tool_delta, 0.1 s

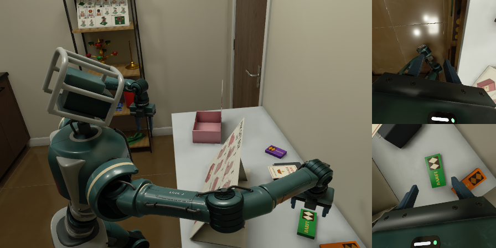R 367 719 678, 14 95 28, 90 0 -44, 83. L -228 669 1173, 0 100 0, 98 0 -21, 50. Base. Camera 826, -2 49 87, 100 5 0

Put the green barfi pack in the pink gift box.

R493507544500500500500 L500500500 B500500500
